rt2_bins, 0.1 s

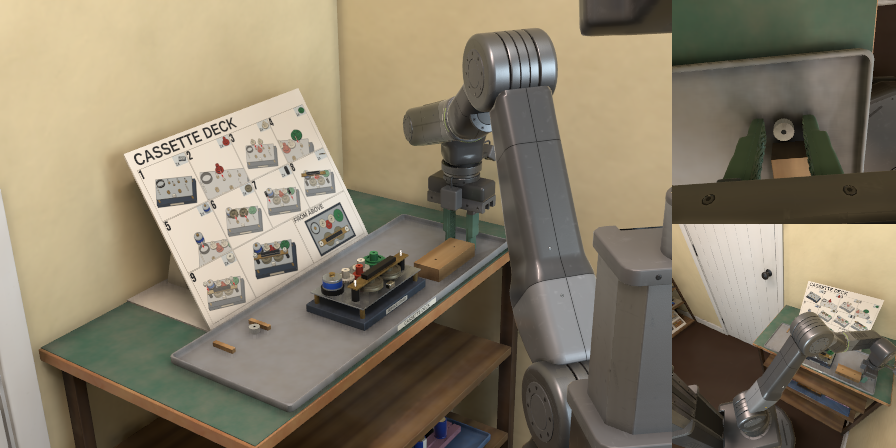R 632 35 817, 0 0 -100, -67 -75 0, 31. Base. Camera -882 353 1531, 91 -6 -40, -8 -100 -4

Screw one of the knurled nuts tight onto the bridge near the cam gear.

0 128 128 128 128 128 128 236 128 128 128
